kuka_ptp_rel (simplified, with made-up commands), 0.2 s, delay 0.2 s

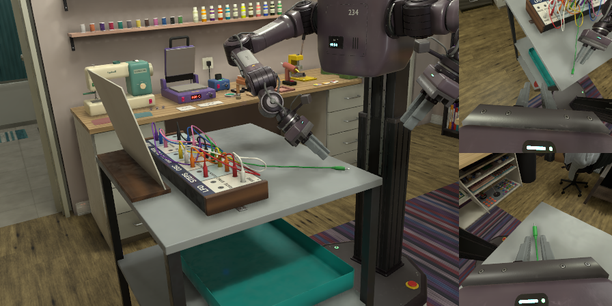R joints 73 14 -94 80 -51 25 -143, 400 146 49, -38 63 -67, 86 52 0, 19. L joints 77 95 -68 100 -74 27 -121, 447 428 207, 32 -45 -83, -70 -71 12, 22. Torso joints 780. Base. Camera 1323 942 491, -56 -76 -33, -79 61 -6

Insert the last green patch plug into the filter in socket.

R: PTP_REL {A1 -1.31, A2 -1.96, A3 -1.05, A4 -2.25, A5 1.21, A6 0.11, A7 -1.06}
L: PTP_REL {A1 0.02, A2 -0.01, A3 0.02, A4 0.11, A5 0.00, A6 -0.06, A7 0.12}
